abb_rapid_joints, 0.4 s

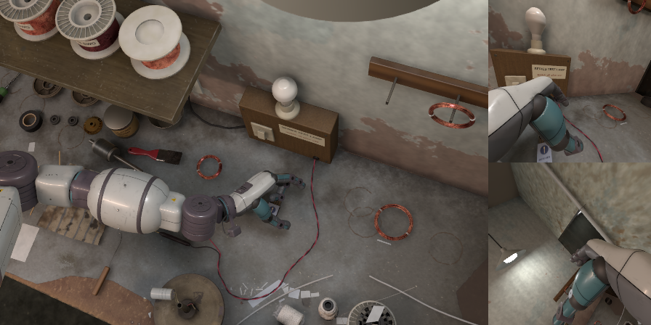R joints 84 38 -18 115 -94 60 -100, 611 -64 790, -10 98 -17, 97 13 21, 119, tips 21 -14 152, 30 130 154, 6 130 155. L joints -9 58 9 114 -1 -48 118, 598 596 89, 66 -15 -74, -40 -90 -18, 57, tips 21 -5 154, 22 -110 155, 8 -55 93. Torso joints 516. Camera 669 187 1417, -13 37 -92, 99 0 -14
T_ROB_R: MoveAbsJ [84.2,37.5,-17.5,115.4,-94.2,60.2,-100.2], vmax, fine, tool0;
T_ROB_R: g_MoveTo 119.0;
T_ROB_R: Set_thumb [21.3,-13.5,151.9];
T_ROB_R: Set_index [29.9,129.5,153.6];
T_ROB_R: Set_middle [5.7,130.2,154.5];
T_ROB_L: MoveAbsJ [-8.9,58.0,9.0,113.6,-0.6,-47.6,118.2], vmax, fine, tool0;
T_ROB_L: g_MoveTo 56.5;
T_ROB_L: Set_thumb [21.5,-5.4,153.5];
T_ROB_L: Set_index [21.8,-110.2,154.6];
T_ROB_L: Set_middle [8.5,-54.5,92.9];
Set_torso [515.6];

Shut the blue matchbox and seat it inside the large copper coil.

T_ROB_R: MoveAbsJ [84.1,37.4,-17.7,115.2,-94.2,60.2,-100.4], vmax, fine, tool0;
T_ROB_L: MoveAbsJ [-21.6,52.3,21.5,114.4,8.7,-40.6,116.1], vmax, fine, tool0;
T_ROB_L: g_MoveTo 57.1;
T_ROB_L: Set_thumb [21.2,-5.5,153.6];
T_ROB_L: Set_index [21.8,-110.4,154.6];
T_ROB_L: Set_middle [8.5,-54.5,93.1];
